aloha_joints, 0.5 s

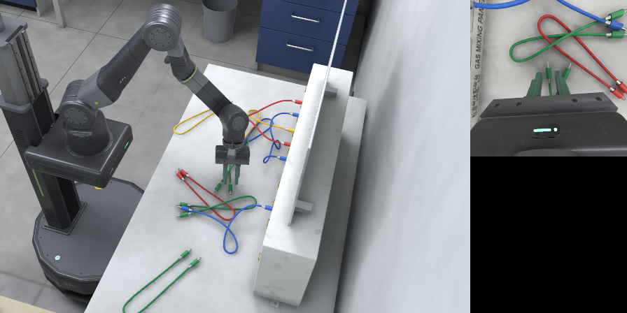R joints -13 48 92 -33 44 111, 590 -22 844, 10 -36 -93, -96 -28 0, 26. Torso joints 430. Base. Camera 805 -1040 2190, -13 64 -76, 96 27 6
[-0.222, 0.835, 1.606, -0.573, 0.764, 1.937, 0.24, 0.430, 0.000, 0.000, 0.000]

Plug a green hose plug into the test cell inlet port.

[-0.221, 0.887, 1.614, -0.606, 0.719, 1.995, 0.24, 0.430, 0.000, 0.000, 0.000]
